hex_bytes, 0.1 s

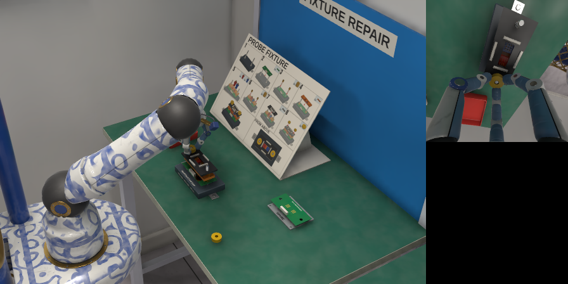R -64 1039 1379, -1 100 0, -95 -1 -33, 22, tips 0 -19 147, 14 12 145, -17 8 146. Base. Camera 1131, 0 60 80, 100 0 0

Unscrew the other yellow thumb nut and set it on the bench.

80080080080480997AD748007E18078158138077DF814807800800800
